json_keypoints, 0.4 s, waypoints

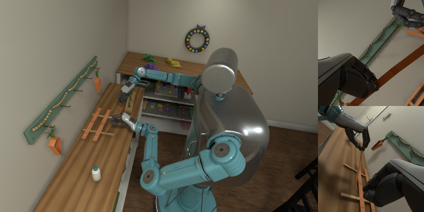R 567 -261 121, 24 21 -95, 44 85 30, 0, tips 14 39 123, 21 49 125, 4 49 125. L 572 -65 122, 86 -1 -50, -49 20 -85, 0, tips 15 -42 123, 21 -52 125, 6 -52 125. Base. Camera 366 619 825, -3 -79 -62, -99 -7 14
{"right": {"points": [538.3, -286.3, 235.0, 562.4, -269.8, 118.2, 571.2, -252.9, 124.1], "thumb": [13.6, 38.8, 123.1], "index": [21.5, 48.9, 125.2], "middle": [4.1, 49.1, 125.0]}, "left": {"points": [468.6, -63.8, 182.8, 567.4, -63.3, 114.0, 577.3, -67.2, 131.0], "thumb": [15.4, -42.3, 123.2], "index": [21.2, -51.9, 124.6], "middle": [6.2, -51.9, 125.3]}, "base": [0.0, 0.0, 0.000]}

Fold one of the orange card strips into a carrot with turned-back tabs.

{"right": {"points": [526.5, -293.0, 275.3, 540.4, -244.5, 165.2, 553.1, -220.2, 182.3], "thumb": [14.6, 31.7, 124.3], "index": [21.8, 62.7, 126.3], "middle": [4.1, 60.4, 125.2]}, "left": {"points": [454.9, 11.8, 160.7, 560.3, -10.3, 106.7, 568.0, -9.6, 125.1], "thumb": [21.0, -76.9, 103.1], "index": [19.5, -29.8, 113.0], "middle": [5.1, -38.6, 117.4]}, "base": [-0.1, -0.2, 0.000]}
